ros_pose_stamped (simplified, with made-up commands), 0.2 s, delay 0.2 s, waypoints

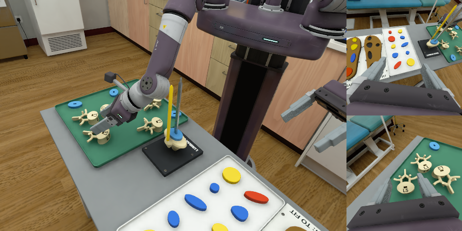R 565 -262 77, 37 -66 -66, -88 -48 -1, 68. L 401 243 216, 60 -46 -66, -63 -77 -5, 94. Base. Camera 876 191 532, -66 -41 -63, -57 82 6
right_pose: {position: {x: 0.5647, y: -0.2619, z: 0.0769}, orientation: {x: 0.784, y: -0.465, z: 0.356, w: 0.207}}
right_gripper: {position: 0.0681}
left_pose: {position: {x: 0.4010, y: 0.2435, z: 0.2163}, orientation: {x: 0.853, y: -0.316, z: 0.398, w: 0.119}}
left_gripper: {position: 0.0940}
base: {forward: 0.0000, left: 0.0000, turn_left: 0.000}

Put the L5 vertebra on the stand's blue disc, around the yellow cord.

right_pose: {position: {x: 0.5657, y: -0.2618, z: 0.0724}, orientation: {x: 0.785, y: -0.462, z: 0.357, w: 0.207}}
left_pose: {position: {x: 0.4008, y: 0.2435, z: 0.2163}, orientation: {x: 0.853, y: -0.317, z: 0.398, w: 0.119}}
base: {forward: 0.0000, left: -0.0001, turn_left: 0.000}
